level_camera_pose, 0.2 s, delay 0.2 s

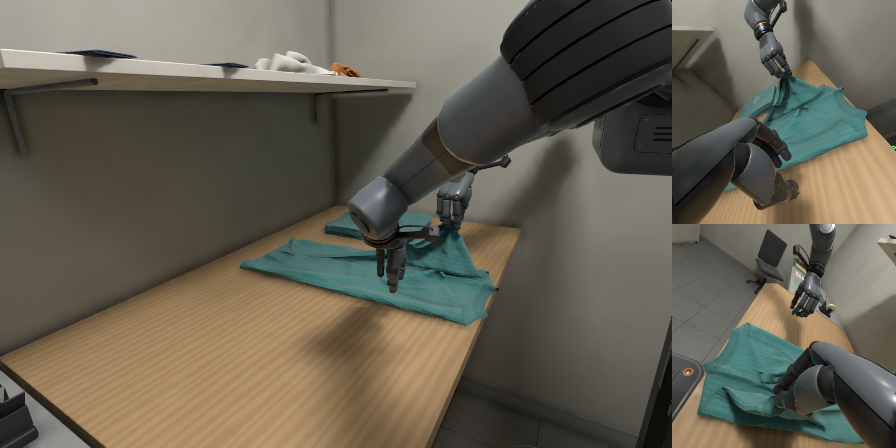R 309 309 939, 3 100 2, -74 3 -67, 0, tips 15 40 125, 24 52 125, 6 52 126, -13 48 121. L 106 337 677, 3 99 11, -26 11 -96, 28, tips 17 -25 124, 26 -69 124, 6 -69 125, -15 -69 121. Base. Camera 1251, -1 31 95, 100 3 0
R577577485503600502426503433000t500500500i500500500m500500500r500500500 L526584419503599511474511404028t500500500i500500500m500500500r500500500 B500500500

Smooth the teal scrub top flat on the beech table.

Rt508544475i498473486m500485491 L539590425503600507470507405028i500499500
